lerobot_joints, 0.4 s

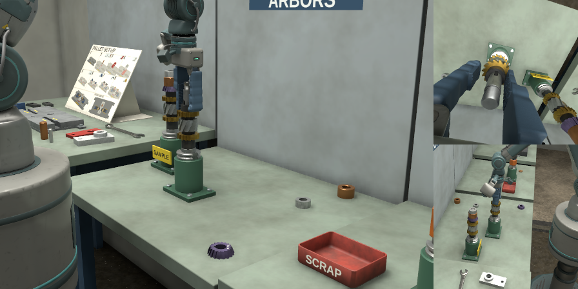R joints -18 23 110 3 46 9, 504 159 236, 0 3 -100, -11 99 3, 48. Torso joints 193. Base. Camera -21 -1020 473, 45 85 -26, 88 -47 0
{"j1.pos": -17.7, "j2.pos": 23.4, "j3.pos": 110.2, "j4.pos": 2.6, "j5.pos": 46.0, "j6.pos": 9.3, "grip.pos": 53, "t1.pos": 192.8, "forward.pos": 0.0, "left.pos": 0.0, "turn_left.pos": 0.0}

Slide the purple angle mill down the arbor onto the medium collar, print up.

{"j1.pos": -17.9, "j2.pos": 19.2, "j3.pos": 107.3, "j4.pos": 2.3, "j5.pos": 53.0, "j6.pos": 9.9, "grip.pos": 53, "t1.pos": 192.8, "forward.pos": 0.2, "left.pos": -0.2, "turn_left.pos": 0.0}
